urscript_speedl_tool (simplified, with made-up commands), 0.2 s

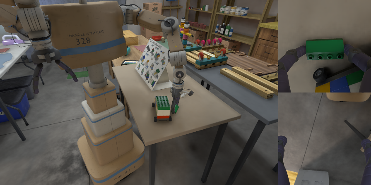R -336 297 538, 0 100 0, 82 0 57, 126, tips 0 -74 146, 0 74 147. L 196 586 733, 0 100 0, -46 0 -89, 61, tips 0 39 146, 0 -38 147. Base. Camera 604, -2 54 84, 100 3 0

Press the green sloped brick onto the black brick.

right: speedl(in_tool([0.000, 0.000, 0.000, 0.00, 0.00, 0.00]), a=5)
right: rq_move(0)
right: set_thumb([0.000, 0.000, 0.000])
right: set_index([0.000, 0.000, 0.000])
left: speedl(in_tool([0.003, 0.003, -0.069, 0.02, 0.00, -0.21]), a=5)
left: rq_move(168)
left: set_thumb([0.000, -0.118, -0.030])
left: set_index([0.000, 0.166, -0.054])
set_base([0.000, 0.000, 0.00])
